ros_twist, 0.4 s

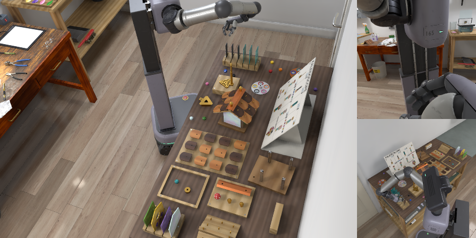R 358 -162 198, -51 -61 -60, -77 64 0, 15, tips 13 26 105, 20 53 105, 5 53 106, -9 34 55. Base. Camera 13 -1812 1527, -1 64 -77, 98 -14 -13

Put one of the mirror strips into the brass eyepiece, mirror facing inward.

twist: {linear: {x: -0.009, y: -0.004, z: -0.064}, angular: {x: -0.07, y: 0.04, z: 0.24}}
gripper: {position: 0.014}
thumb: {thumb_x: 0.000, thumb_y: 0.000, thumb_z: 0.000}
index: {index_x: 0.000, index_y: 0.000, index_z: 0.000}
middle: {middle_x: 0.000, middle_y: 0.000, middle_z: 0.000}
ring: {ring_x: 0.000, ring_y: 0.000, ring_z: 0.000}
cmd_vel: {linear: {x: 0.000, y: 0.000}, angular: {z: 0.000}}
